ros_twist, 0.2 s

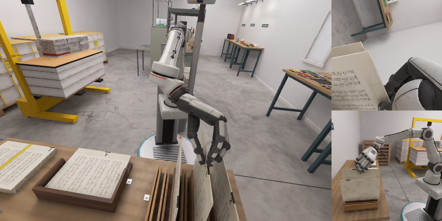R 799 -63 271, 64 -9 -77, 27 96 12, 0, tips 22 57 176, 31 75 178, 6 77 177, -18 72 173, -39 74 155. Camera 1087 -243 616, -85 15 -51, 14 99 5

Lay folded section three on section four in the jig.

twist: {linear: {x: 0.005, y: 0.000, z: 0.242}, angular: {x: 0.00, y: 0.00, z: 0.00}}
gripper: {position: 0.000}
thumb: {thumb_x: -0.001, thumb_y: -0.006, thumb_z: 0.005}
index: {index_x: 0.000, index_y: 0.000, index_z: 0.000}
middle: {middle_x: 0.000, middle_y: 0.000, middle_z: 0.000}
ring: {ring_x: 0.000, ring_y: 0.000, ring_z: 0.000}
little: {little_x: 0.000, little_y: 0.000, little_z: 0.000}
